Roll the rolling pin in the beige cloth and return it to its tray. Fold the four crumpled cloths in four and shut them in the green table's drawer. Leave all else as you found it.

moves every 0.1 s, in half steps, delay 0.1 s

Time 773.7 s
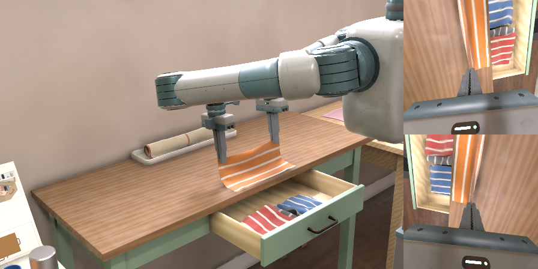C520 R561668686509599489437514577002e636576707 L508668643509599489562486423003e477581572

R472538537489500491500 L470538537489500491500
R470536537491500490500 L469538535489500493500
R470536537491500490500 L470538537489500493500
R470534537491500490500 L471534539489500493500
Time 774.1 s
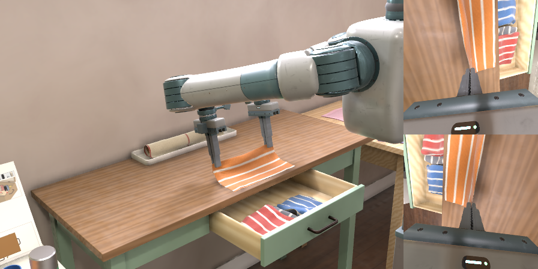C520 R556675692514597482438523575002e628581704 L503675649515597482561477424003e482586580

R471534539489500491500 L471534539489500491500
R471532539491500492500 L471530539491500492500
R473526534492500494500 L473524532492500494500
R479518526494500496500 L479518526494500496500
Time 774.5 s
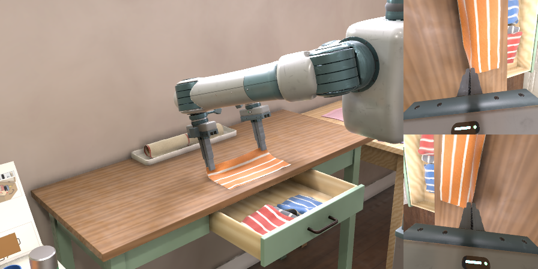C520 R551681699519595475440531574002e617587697 L498681656520595476560469426003e490591590

R488510514 L487510513
hold
hold
hold
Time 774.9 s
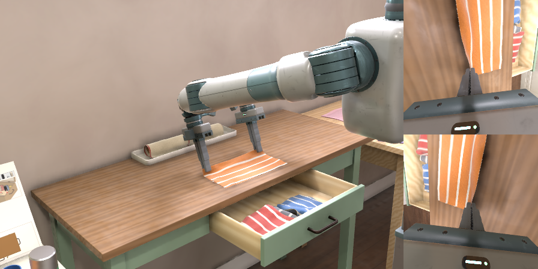C520 R548684703521594473440534573002e610591692 L495684660522594474559466427003e497593597

hold
hold
R503496497502500499510 L504498499501500502510
R503496497503500501517 L503496497501500502517
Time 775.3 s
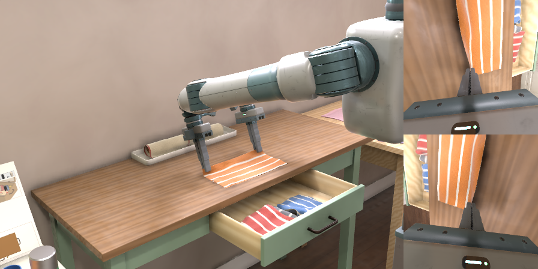C520 R548684703521594473440534573002e609591692 L495684660522594474559466427003e497593597

R503494497 L503496497501500504500
R503494497505500503510 L501494497503500503510
R503492497 L501494497503500503500
R503490497505500503500 L501492497503500503500
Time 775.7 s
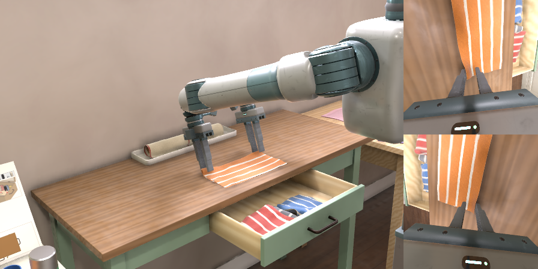C520 R548683702520595475440532573029e611590693 L495683660520595474559467426030e496593596

R502484499508500504500e508482510 L499484498506500506500
R500474500511500507504 L500474500511500509504e474476483
R499460503512500511500 L500458500514500510500
R499446503514502512503 L500446500514498510500
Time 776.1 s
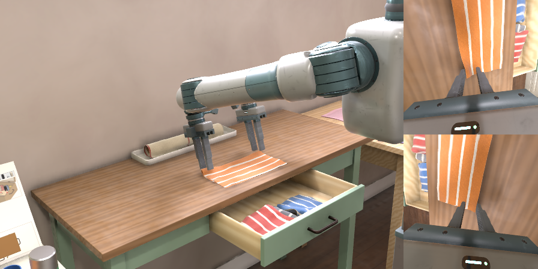C520 R548681703518596479439527575033e613587695 L495681660517596478560473425034e493591594

R501444502513500513500 L501442502514494510500
R501446504512500511507 L501448502512488511505
R509454508511500509500 L506454504510476511500
R518458511511500509507 L515460506508464510503
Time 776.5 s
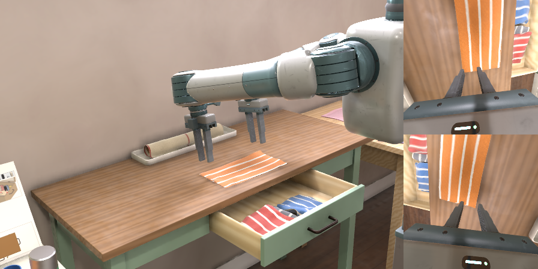C520 R548672703511598486438518576043e620580701 L495673660511598486565482426039e486584588

R533462517511500507500 L523464507508456510500
R543462522509500508507e559470525 L533466506508452510503
R553466527509500508500e565472525 L542468507508452510500
R561466531509500508507e571474525 L545470508508452510503
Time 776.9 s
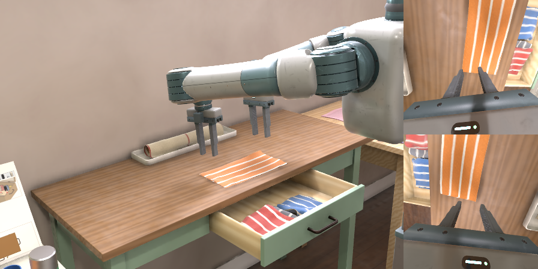C520 R552667706507599492437510577057e628575705 L498667662507599492581489443045e483581584

R566470533509500508500e575476524 L547474510506452511500
R568472533509500508507e579478523 L547478508506452511503e506488513
R566472533507500508500e575480517 L547484508505452509500e506486513
R562474530503500510505 L544488507505452509503
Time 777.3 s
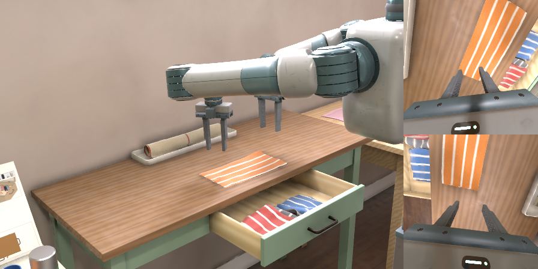C520 R562662712502600498437503578071e641570709 L506663664503600497594497466051e483578584

R559476527495500516500 L542494505504454505500
R554476522486500521506 L540496506503456503500
R553476521481500525500 L540500506500456500500
R553476521478500528505 L540500506500456500505
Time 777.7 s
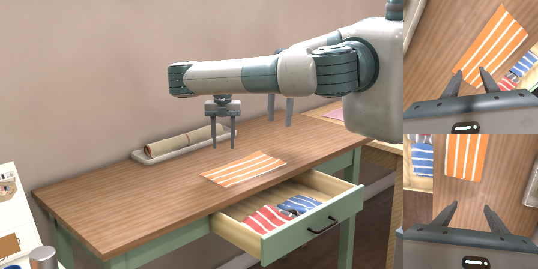C520 R571658717493600495437500578082e656568712 L512662665500600500600500491054e484577586

R555478520478502528500 L539504504500456500500
R555478520478500528506 L537504505500458500503
R555476520478500528500 L539506504500458500500
R555478520478500528506 L539508504500458500503
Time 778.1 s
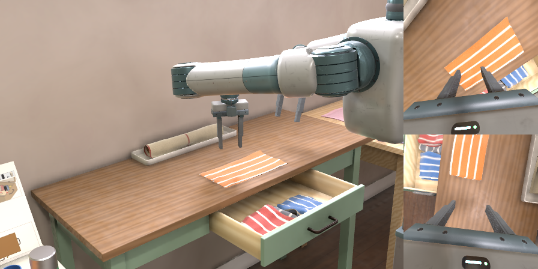C520 R580655720478596482437500578093e674571712 L518663666500600499599500516062e486579589

R557478521478500528500e579516485 L539510504500456500500
R559480521478500528505 L537514505502456499503
R560478522478500528500 L537516505502456499500
R560478522476500529506 L537520505502458499500e520516521
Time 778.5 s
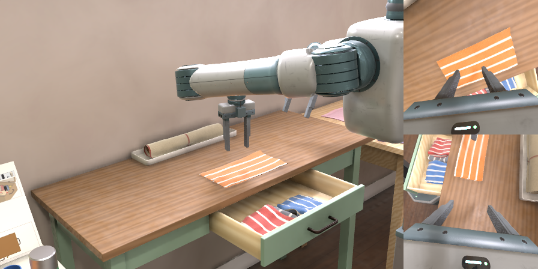C520 R590652724464588470437500578104e688574709 L525665668500600499592501539068e488581592

R560480522476502529500 L537522505500458500500
R560482522478502528500 L537524505500460500500
R543486515485500520500 L526518502500470500500
L515510499500484500503
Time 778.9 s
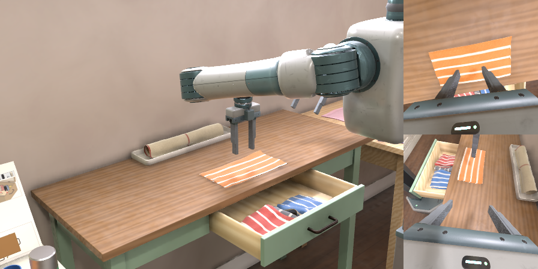C520 R599649729450577460437500578110e699577706 L531669669500600499580501559068e491583595

hold
hold
R499498496500500500500
R501498497
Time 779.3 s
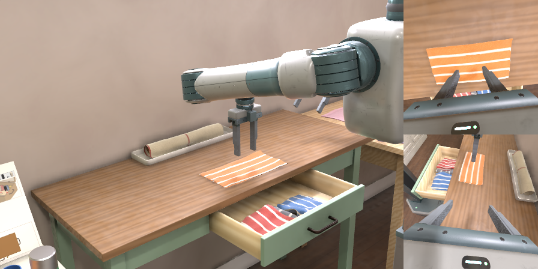C520 R601649729448575458437500578110e701578705 L532670669500600499578501563071e492585596

hold
hold
hold
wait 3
R498496494 L499498496
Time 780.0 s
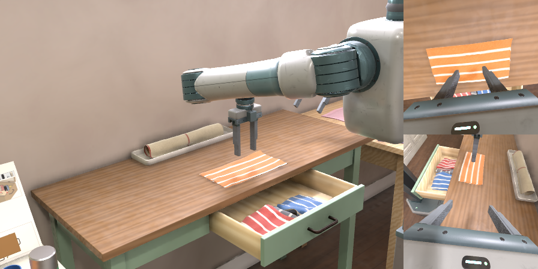C520 R601649729448574458437500578110e701579705 L532670669500600499578501563071e492585596

L498498494
hold
hold
R499498496
hold
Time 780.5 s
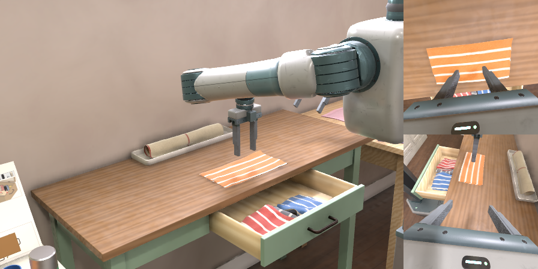C520 R601648729448575458437500578110e701578705 L532670669500600499578501563071e492585595

hold
L499508498
L499520498
L497538499502502499500
L497550499
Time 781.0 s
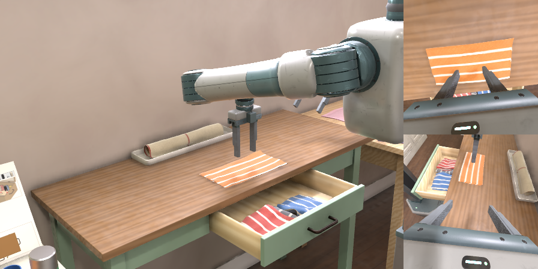C520 R601649729448574458437500578110e701579705 L531672669500600499578501563071e492585595

L497558499502504499500
L497560499
L497552499502504499500
L497540499
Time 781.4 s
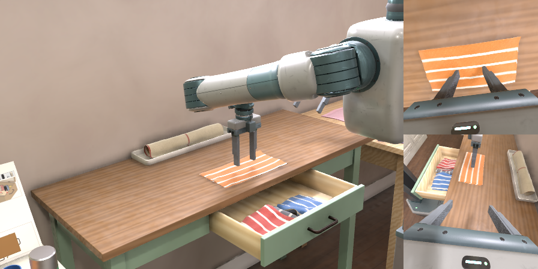C520 R601649729448575458437500578110e701579705 L531681669500600500579500562071e494591595

L499524498
hold
hold
hold
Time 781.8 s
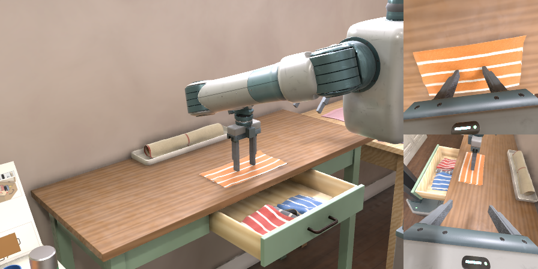C520 R601649729448575458437500578110e701579705 L531685669500600500579499561071e495594595

hold
L499500496
L499502496
L499506496
L499506498
L499508498
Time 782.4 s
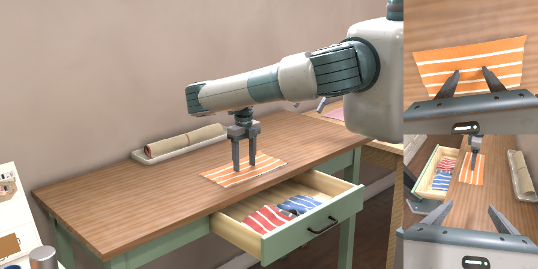C520 R601649729448574458437500578110e701579705 L531686669500600500579499561071e495595595

L501508497
L501508497
L501508496500500500497
L501508496500500500490
